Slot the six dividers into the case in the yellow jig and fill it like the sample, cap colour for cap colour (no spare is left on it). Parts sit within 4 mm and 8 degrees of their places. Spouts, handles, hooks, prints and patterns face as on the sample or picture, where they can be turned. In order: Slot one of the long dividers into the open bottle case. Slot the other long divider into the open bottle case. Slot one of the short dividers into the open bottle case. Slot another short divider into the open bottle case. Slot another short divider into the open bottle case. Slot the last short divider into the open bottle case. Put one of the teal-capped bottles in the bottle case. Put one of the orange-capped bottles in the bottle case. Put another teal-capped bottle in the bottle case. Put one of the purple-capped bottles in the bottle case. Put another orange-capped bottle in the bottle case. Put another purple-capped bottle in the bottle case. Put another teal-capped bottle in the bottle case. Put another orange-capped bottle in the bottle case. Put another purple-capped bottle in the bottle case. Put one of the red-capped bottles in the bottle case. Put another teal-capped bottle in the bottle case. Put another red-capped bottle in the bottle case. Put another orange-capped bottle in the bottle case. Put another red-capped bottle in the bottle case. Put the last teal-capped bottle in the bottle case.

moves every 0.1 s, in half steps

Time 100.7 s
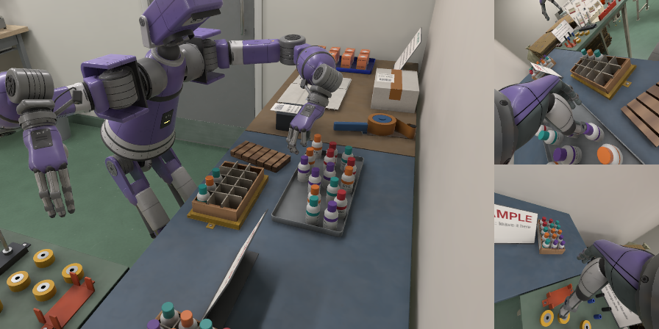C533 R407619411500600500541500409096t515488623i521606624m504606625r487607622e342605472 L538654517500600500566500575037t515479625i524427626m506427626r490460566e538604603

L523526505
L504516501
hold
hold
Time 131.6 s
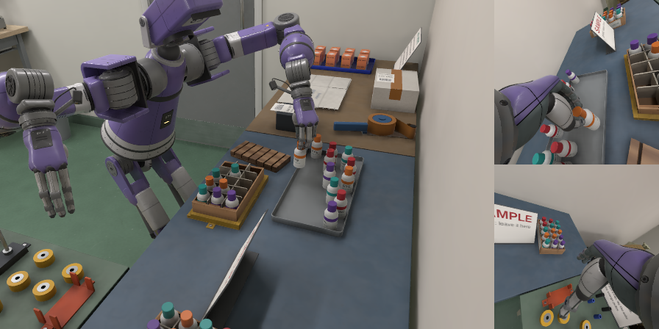C533 R407619411500600500541500409096t515488623i521606624m504606625r487607622e342606471 L539653519500600500478500597017t515469624i524437625m506438626r490460561e534588616

L420484419500478500500t502487496i499506498e506462408
L411484427500478500500t502485495m499508496r500499497e500466405
L403484436499478499500m499508497e495470405
L399484449497478500500t501486496i499507498r500499498e488474407
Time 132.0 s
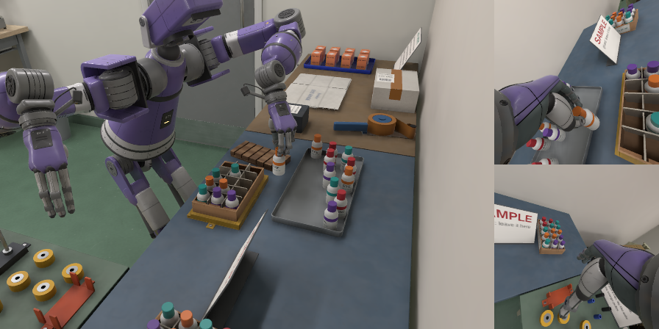C533 R407619411500600500541500409096t515488623i521606624m504606625r487607622e342605471 L519649502501600500461500592016t516468624i524436625m506438625r490459557e534581596

L393484460499476501500e481470408
L389486470499476501500e472468406
L388488480499478501500t500486496m500507497r500499499e464470406
L392492487500484500500e462476413
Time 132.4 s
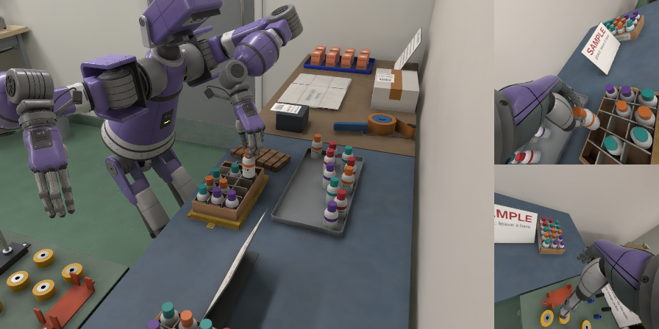C533 R407619411500600500541500409096t515488623i521606624m504606625r487607622e342605471 L496646497500600500447501585016t516469624i524437625m506439625r490458556e529575577

L400500494501488501500e459482418
L433514497
L470522499
L492518500
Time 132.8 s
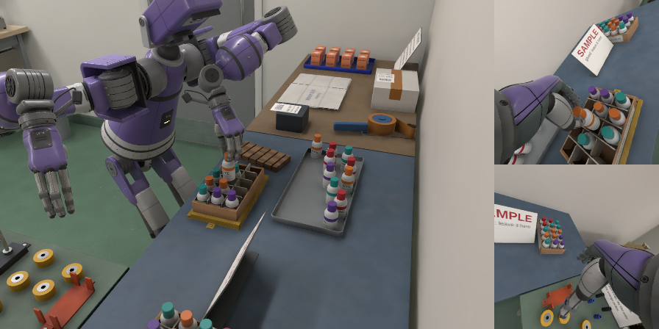C533 R407620411500600500541500409096t515488623i521606624m504606625r487607622e342605471 L484649496500600500444500583016t516469624i524437625m506439625r490458556e523573564

hold
hold
hold
L501504501499500499500
L503510503499500496500
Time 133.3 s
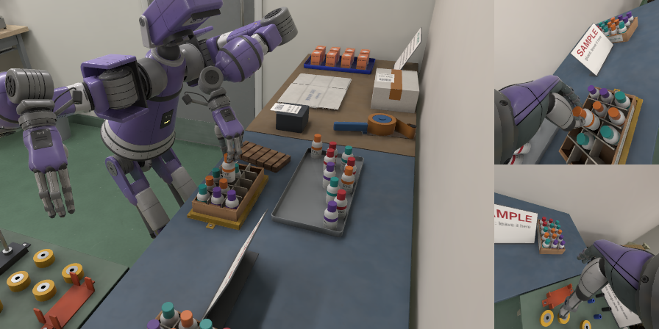C533 R407619411500600500541500409096t515488623i521606624m504606625r487607622e342605472 L484650496501600500444501583016t516469624i524437625m506439625r490458556e523574563

L501518504
L499526501
L500536500
L500544500e498524482
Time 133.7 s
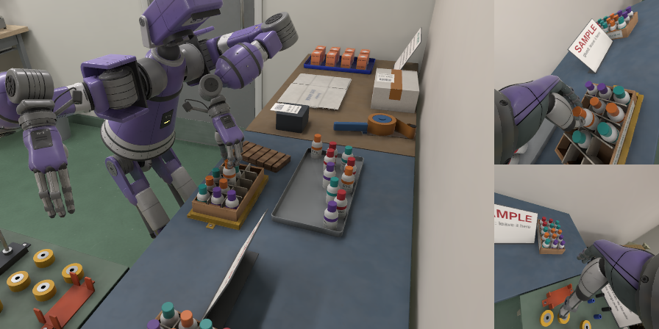C533 R407620411500600500541500409096t515488623i521606624m504606625r487607622e342605472 L484656496502600500444501583016t516469624i524437625m506439625r490458556e524578561

L500546500e498524482
L499544499
L499534499
L500522500
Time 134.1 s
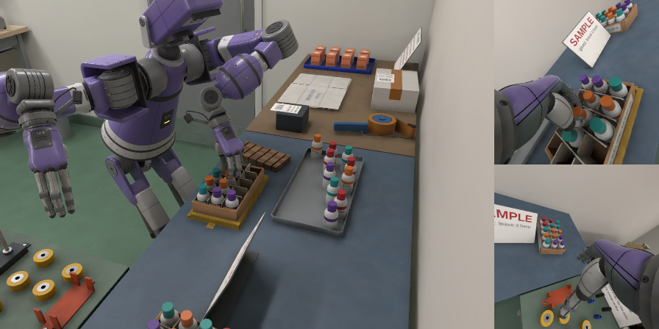C533 R407619411500600500541500409096t515488623i521606624m504606625r487607622e342605471 L484664496502600500444501583016t516469624i524437625m506439625r490458556e524583558

L500510500
hold
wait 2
L500500500t500493498i500503499m500504498
L500502500t499500500i500501500m500501500
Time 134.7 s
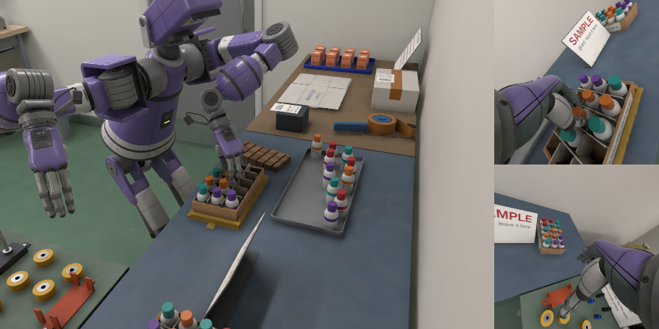C533 R407619411500600500541500409096t515488623i521606624m504606625r487607622e342605471 L484665496502600500444501583016t516469624i524437625m506439625r490458556e524584557

Lt500501500i500499500m500499500
L500498500t500501500i500498500m500498500
L500486500t500502500i500497500m500497500
L506472503t500502500i500497500m500497500
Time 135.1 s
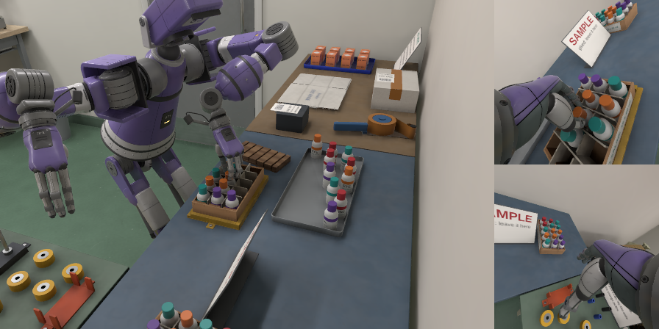C533 R407620411500600500541500409096t515488623i521606624m504606625r487607622e342605471 L484664496502600500444501583021t515471625i524434625m506436626r490458556e524583558

L531458505t500508500i500492500m500491500r500501504
L561452509r500501505e521466565
L591464513i500496500r500501505e528474583
L605482516r500501506e531490589
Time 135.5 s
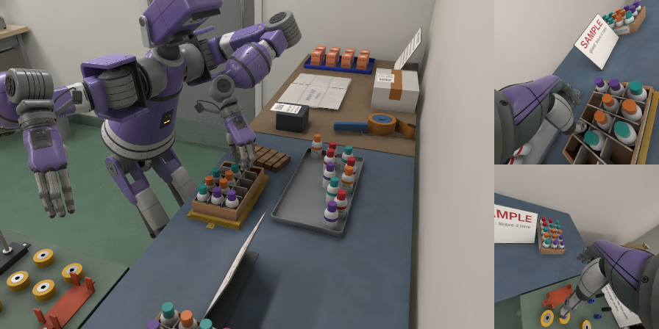C533 R406619411500600500541500409096t515488623i521606624m504606625r487607622e342605472 L495656498502600499444501583036t515478625i524427625m506428626r490459560e528578570

L612492517r500501505
L612494517
L615496517500498500500r500500502
L612496517e512508565
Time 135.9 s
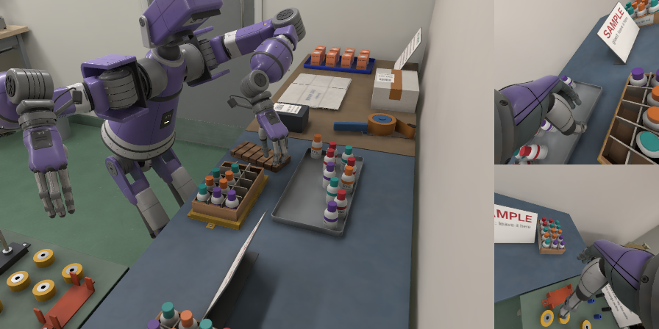C533 R407619411500600500541500409096t515488623i521606624m504606625r487607622e342606471 L519654501502600499444501583037t515479625i524428625m506427626r490460565e533580587

L611496519501500501500e506504554
L610494516e506510545
L610494516e505510538
L609500517500500500500e505514527
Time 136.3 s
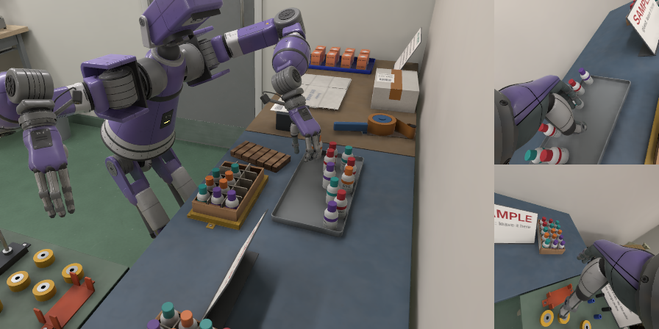C533 R407619411500600500541500409096t515488623i521606624m504606625r487607622e342605472 L542654505500600500444500583037t515479625i524428625m506427626r490460566e535581597

L608504516e504514518
L592512515
L559522508
L527526504
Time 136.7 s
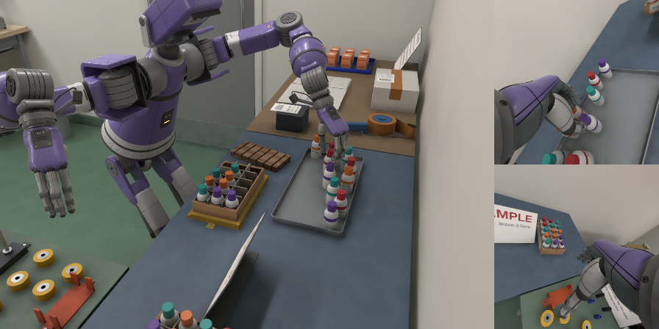C533 R407619411500600500541500409096t515488623i521606624m504606625r487607622e342605472 L561656508500600500444500583037t515479625i524428625m506427626r490460566e536585599

L506518500
L500506500
hold
hold
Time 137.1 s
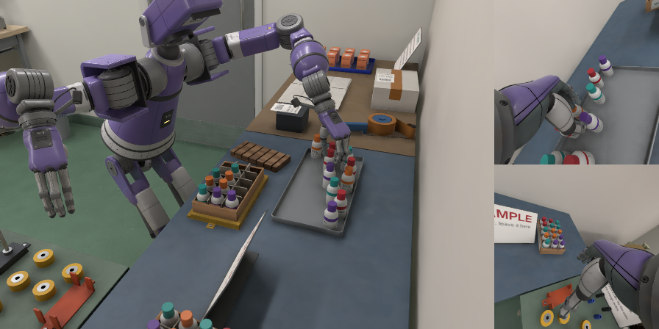C533 R407619411500600500541500409096t515488623i521606624m504606625r487607622e342605472 L562658508500600500444500583037t515479625i524428625m506427626r490460566e536587599

L500512500t500497500i500502500m500503500
L500524500t500494500i500504500m500505500
L499530499i500504500m500505500
L499528499t500495500i500504500m501506500
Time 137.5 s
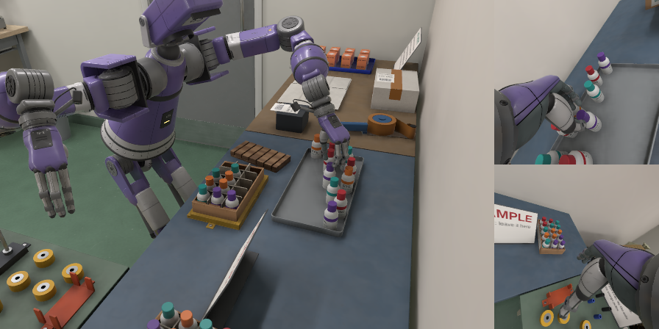C533 R407619411500600500541500409096t515488623i521606624m504606625r487607622e342605472 L562662508500600500444500583028t515474625i524431625m506431626r490460566e537589598

L500522500t500495500i500504500m501506500
L500514500t500495500i500504500m500506500
L500508500t500496500i500504500m500506500
Lt500501499i500504500m500501499
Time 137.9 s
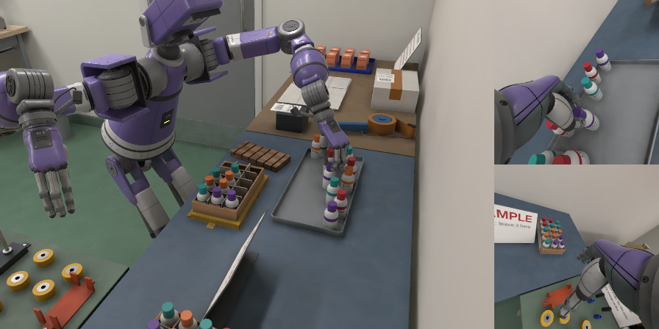C533 R407619411500600500541500409096t515488623i521606624m504606625r487607622e342605472 L562666508501600500444500583019t515471625i524435625m506437626r490460566e537591598

Li500504500m500500499
L500498500i500504500
L500486500t500498500i499500500m500501500
L496470499t500492499i499501499m500504499r500500499e496480501
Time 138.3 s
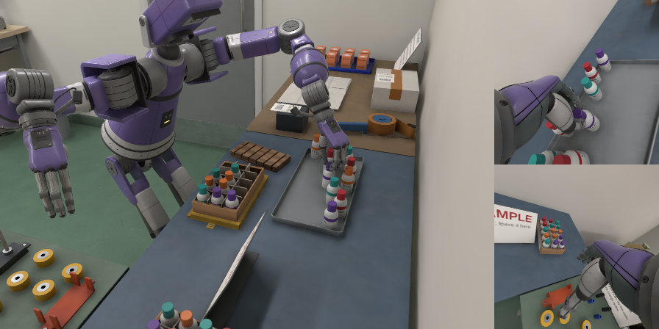C533 R407620411500600500541500409096t515488623i521606624m504606625r487607622e342605472 L562665508500600500444500583020t515473624i524439625m506437625r490460566e537590598

L480448492t500491499i499502499r500500497e492464500
L457438484t500491498i500503499m500505498
L429446473t500491498i500504499m499506498r500500497
L408464466r500500497
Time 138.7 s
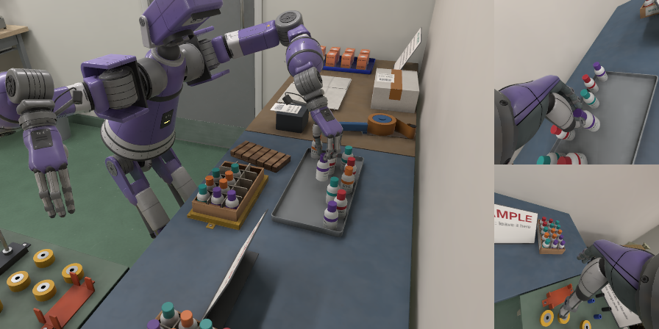C533 R407619411500600500541500409096t515488623i521606624m504606625r487607622e342605472 L553654505500600500444501583017t515470624i524439625m507437625r490459563e535583597

L399478463t501489497i499505498m499507497e490472462
L398484462t501488496m500508497r500500497e488474455
L398486462t501486496i499506499r500500497e485476446
L395486462e482478441
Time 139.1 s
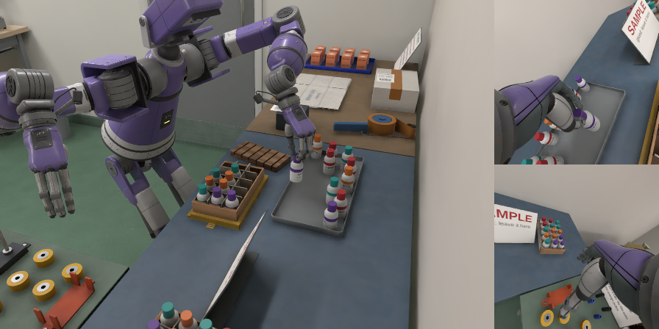C533 R407620411500600500541500409096t515488623i521606624m504606625r487607622e342606471 L531650497501600500444500583016t516470624i524439625m506438625r490459559e533578587

L395484462m500508497r500499497e478476437
L398486462500500503500t500487496e472474434
L398486462
L395488462r500499499
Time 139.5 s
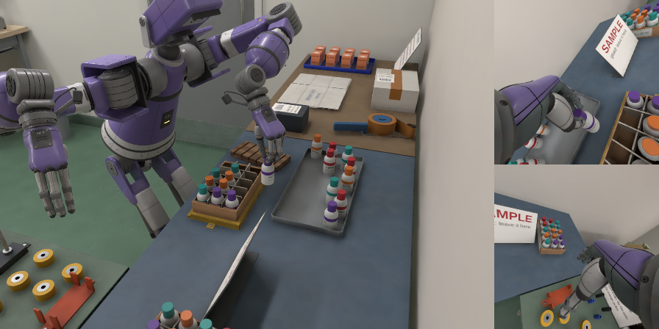C533 R407619411500600500541500409096t515488623i521606624m504606625r487607622e342605471 L509647489500600500443500582016t516470624i524440625m506438625r490458557e527573573

L402492463
L409500464e458492428
L440514478
L473522490
